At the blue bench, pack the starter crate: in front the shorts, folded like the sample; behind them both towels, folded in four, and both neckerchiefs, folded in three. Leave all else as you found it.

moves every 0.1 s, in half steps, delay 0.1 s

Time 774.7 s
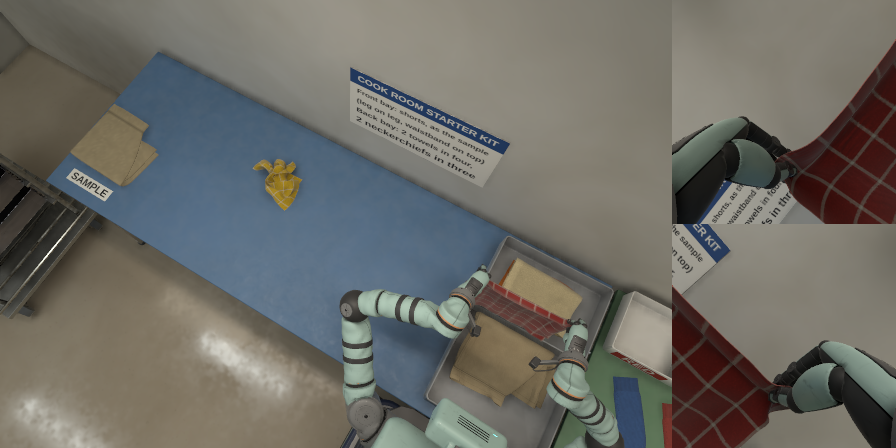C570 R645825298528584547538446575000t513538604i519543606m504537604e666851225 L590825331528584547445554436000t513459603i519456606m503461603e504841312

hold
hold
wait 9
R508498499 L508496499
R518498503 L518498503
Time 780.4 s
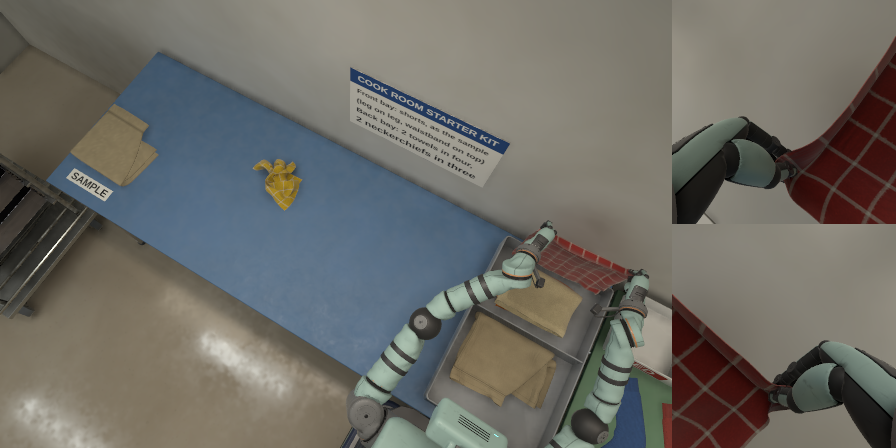C570 R699836335535573558535432565000t513538604i519543606m504537604e662861233 L643836368535573559448567447000t513459603i519456606m504461603e553849301

hold
hold
hold
hold
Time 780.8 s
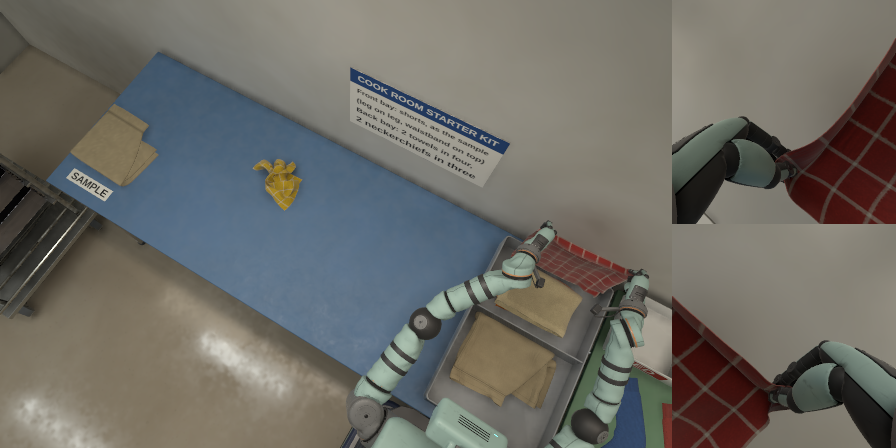C570 R699836335535573558535432565000t513538604i519543606m504537604e662861233 L643836368535573559448567447000t513459603i519456606m504461603e553849301

hold
hold
hold
hold
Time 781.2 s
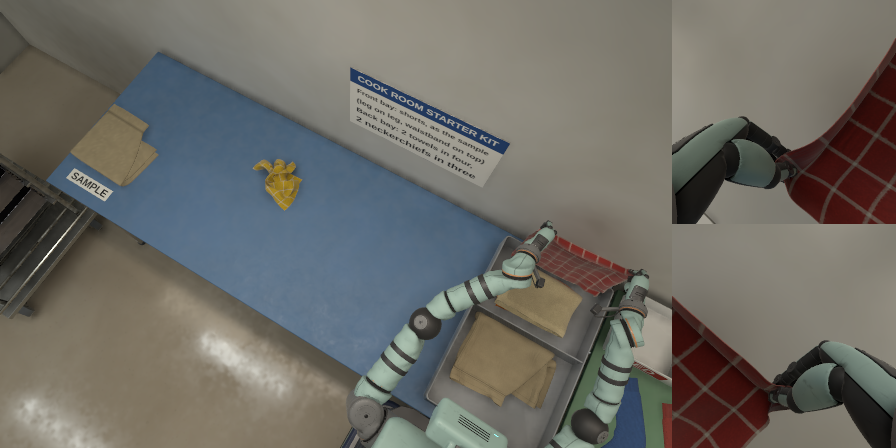C570 R699836335535573558535432565000t513538604i519543606m504537604e662861233 L643836368535573559448567447000t513459603i519456606m504461603e553849301

hold
hold
R496502497 L494502497
R496506497 L494508497
R496512497500500502500 L494514497498500500500
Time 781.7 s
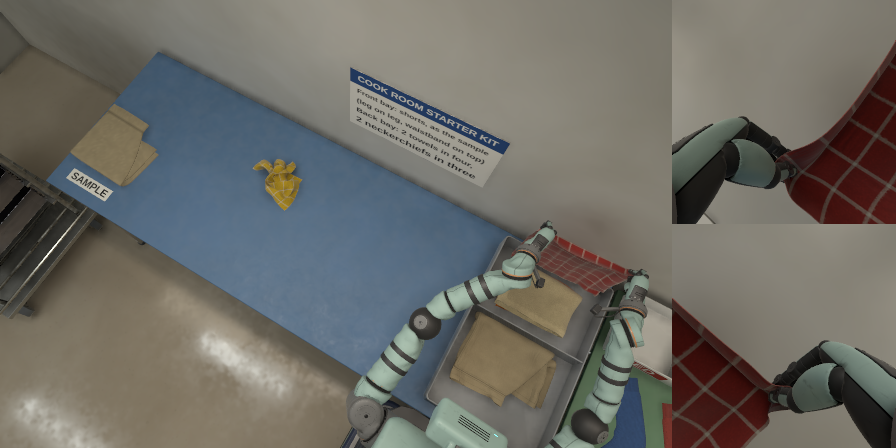C570 R699837335535573558535432565000t513538604i519543606m504537604e663861233 L643837368535573559448567447000t513459603i519456606m504461603e553849301

R495516495498498502500 L494518497496500501500
R493516493496498501500 L495518493495500503500
R493514491495500503500 L491516491495500503500
R492512489495500503500 L490514488493500503500
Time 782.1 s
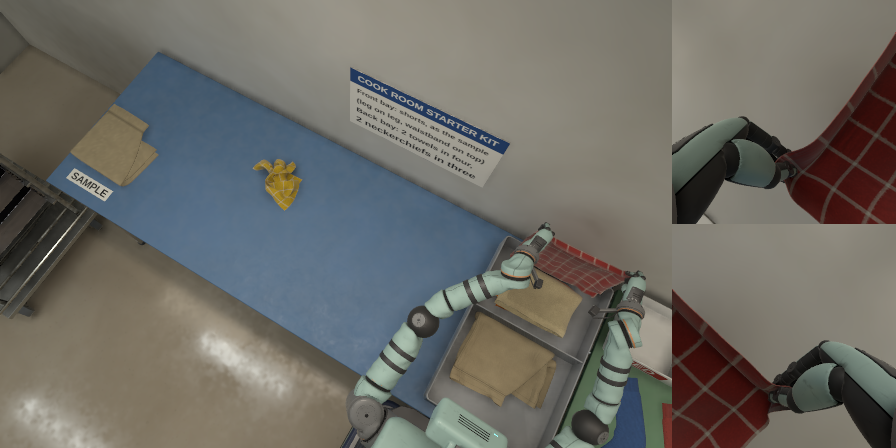C570 R699841334534575557535434566000t513538604i519543606m504537604e664864232 L643841367534575557447565446000t513459603i519456606m504461603e552851302

R490514488493500503500 L488514488493500503500
R490514486493500503500 L488512486493500503500
R490510486493500503500 L488512484493500503500e493502505
R488508484493500505500 L488510484495500503500e491500507
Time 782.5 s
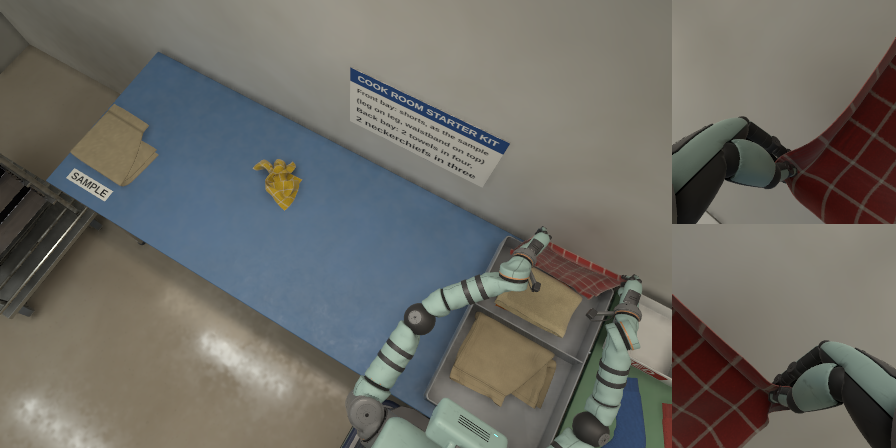C570 R697845332532578554537438569000t513538604i519543606m504537604e666866231 L641845365532578553446561442000t513459603i519456606m504461603e550853305

R489508482495500505500 L489510482495500503500
R490510484495500503500 L488510484493500503500
R488506484493500503500 L488506484493500503500
R487508482493500503500 L487508480493500505500
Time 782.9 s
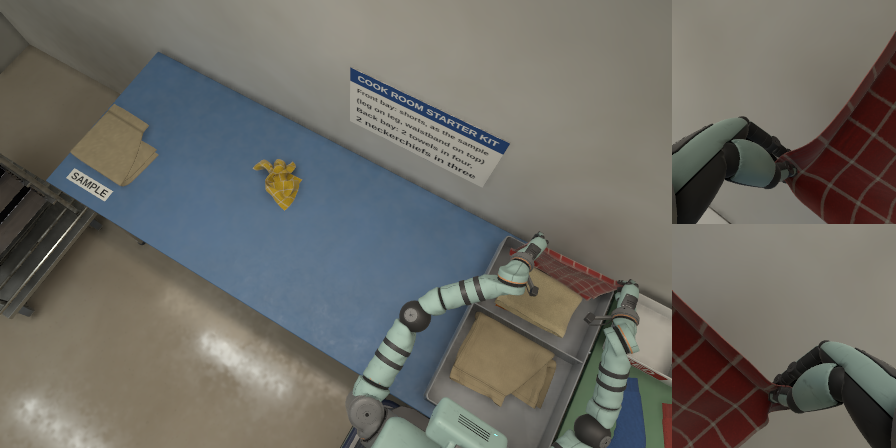C570 R695848328529582550539442572000t513538604i519543606m504537604e668868229 L639848362530582550444557440000t513459603i519456606m503461603e546854307

R487508480493500503500 L487508480493500505500
R489508480493500503500 L489508482493500503500
R489508482495500503500 L489508482495500503500
R488508484495500503500e505500493 L489510482495500503500
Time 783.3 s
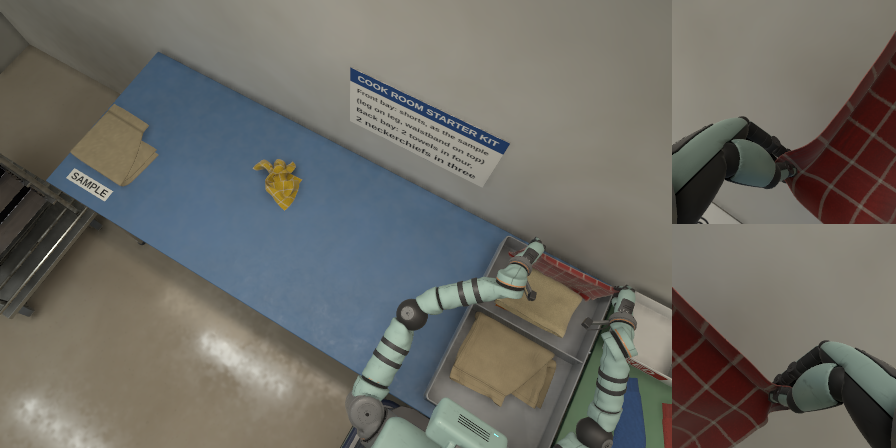C570 R693850324527584546540446574000t513538604i519543606m504537604e669870227 L637850358527585546443553437000t513459603i519456606m503461603e544854309

R490508484493500505500 L488510484493500503500
R491508482493500503500 L488508484493500505500
R488510484493500503500 L488510484493500505500
R490510484493500503500i495474485 L490510484493500503500
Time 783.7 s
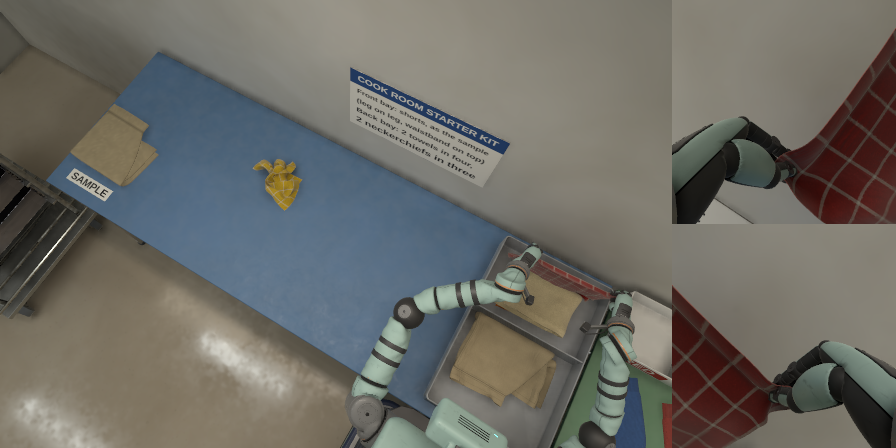C570 R692853321525587543541450576000t513538604i519543606m504537604e671870225 L636853355525587542441549435000t513459603i519456606m503461603e543855309

R490510486493500503500 L490510484493500503500
R490510486495500503500 L490512484495500503500
R492512487495500503500 L490512486495500503500
R492512487493500503500 L492512489495500503500
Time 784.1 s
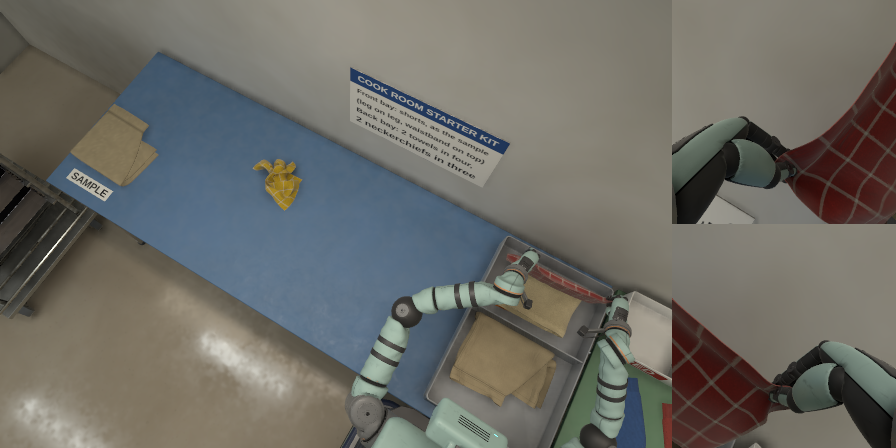C570 R690856319523589539542454578000t513538604i519543606m504537604e672872223 L634856352523589539440544433000t513459603i519456606m503461603e541856310

R492512487493500503500 L492512489495500503500
R490512486495500503500 L490514486493500503500
R492512487495500503500 L490514486493500503500
R492514489493500503500 L492514487495500503500
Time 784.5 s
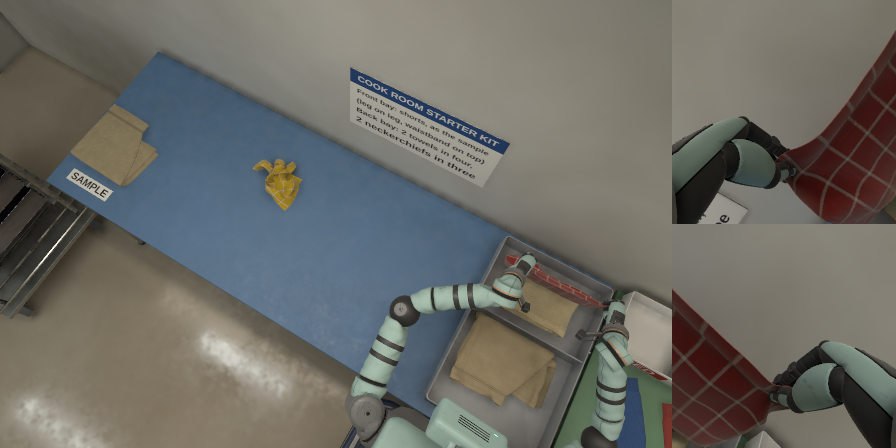C570 R689860315521591535544459580000t514539604i519543606m504538604e673874221 L632860349521592534439540431000t513459603i519456606m503461603e540858311

R492514489493500503500 L494514489495500503500
R492514489495500503500 L492514489495500503500
R494514489495500503500 L492514489495500503500
R493510491495500503500 L493512491495500503500
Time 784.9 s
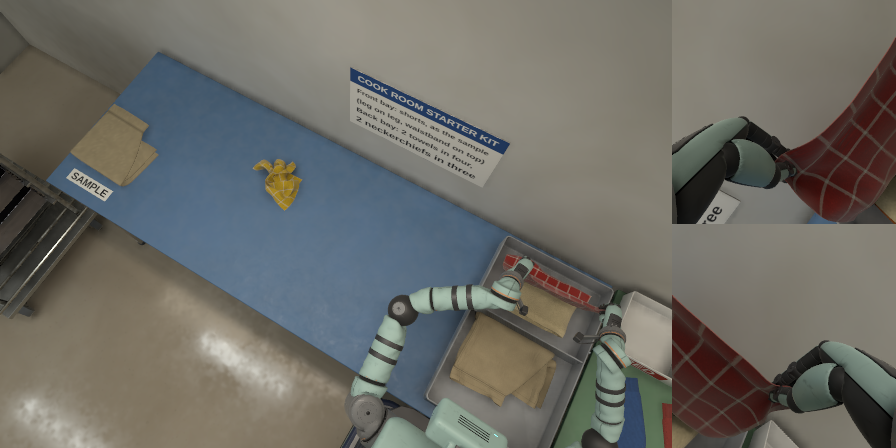C570 R687864313518593532544463582000t514539604i519543606m504538604e674875220 L631864346519593531438536430000t513459603i519456606m503461603e539859312

R495506493 L495506493
R497502495498500500500 L497502495498500502500
R496498497
hold
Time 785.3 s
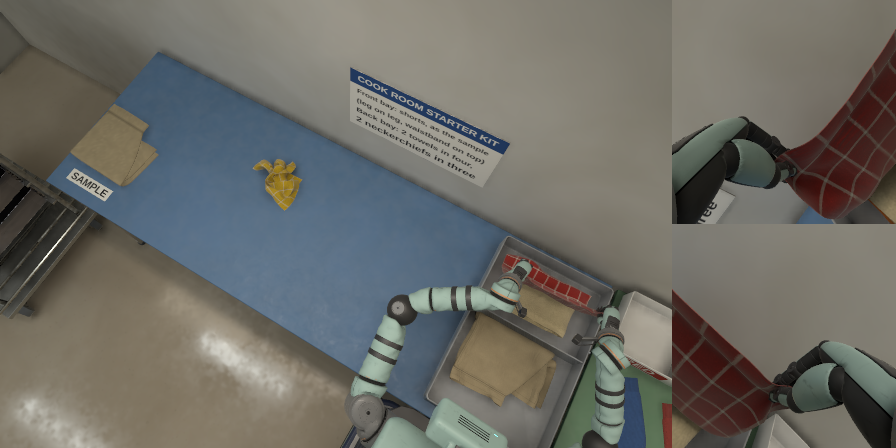C570 R687866312517594530545465582000t514539604i519543606m504538604e674876219 L631866345517594529438534429000t513459603i519456606m503461603e539860312

L496496497
hold
hold
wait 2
R493496491 L493496491
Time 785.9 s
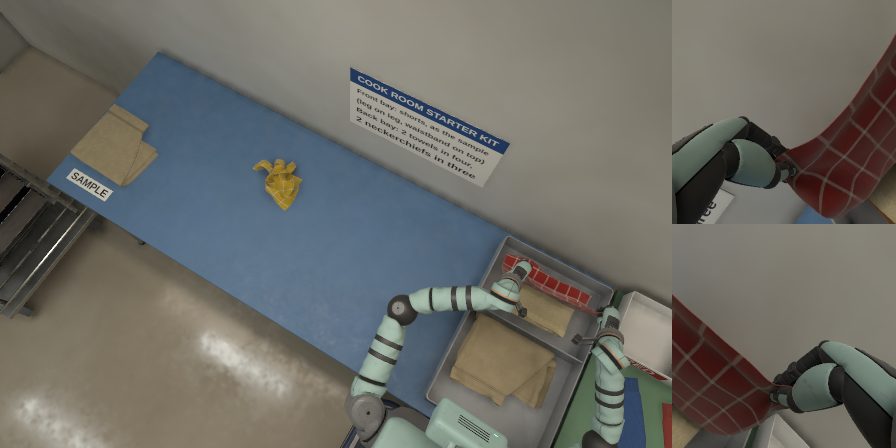C570 R687866312517594530545466582000t514539604i519543606m504538604e674876219 L631866345517594529438533429000t513459603i519456606m503461603e539860312

R490496484 L490496484
R489496480 L489496482
R489496480 L489498482
R489496482 L489498482
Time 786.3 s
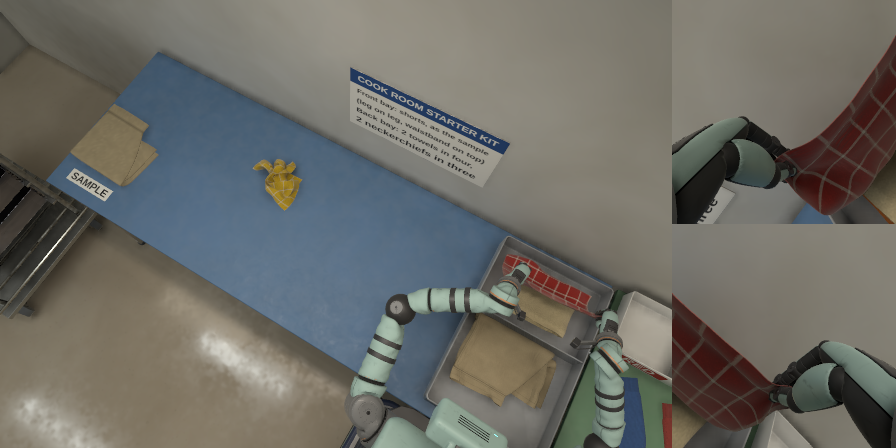C570 R685866309518594530545465582000t514539604i519543606m504538604e675876217 L629866342517594529438534429000t513459603i519456606m503461603e537860313

R490496484 L489498482
R491496482 L489496482
R489496482 L489496482
R489496482 L489496482
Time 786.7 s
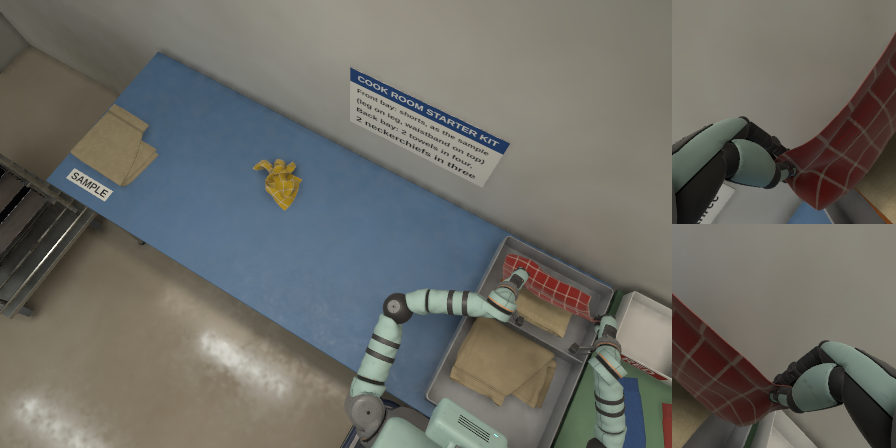C570 R684866306518594530545465582000t514539604i519543606m504538604e677877215 L628866339517594529438534429000t513459603i519456606m503461603e536860314

R489496482 L489498482
R489496482 L489498482
R489498482 L489496482
R491498482 L489496482
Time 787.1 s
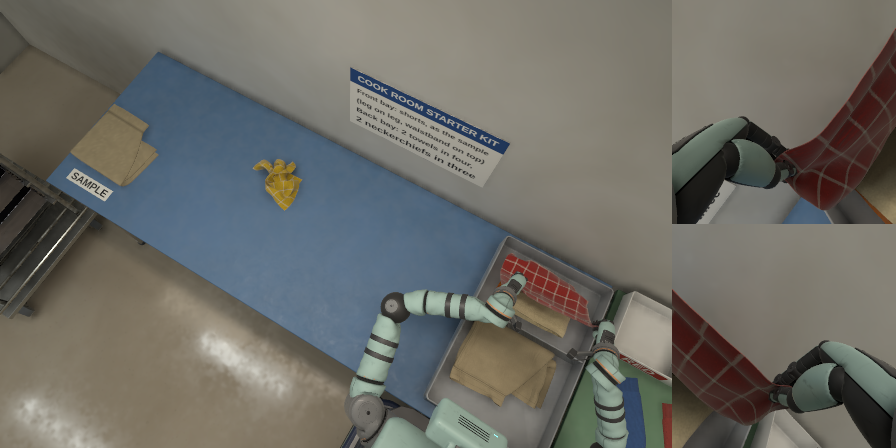C570 R681866302518594530545465582000t514539604i519543606m504538604e678877211 L625866335517594529438534429000t513459603i519456606m503461603e533859314

R490496484 L490496484
R492496489 L493496491
hold
hold
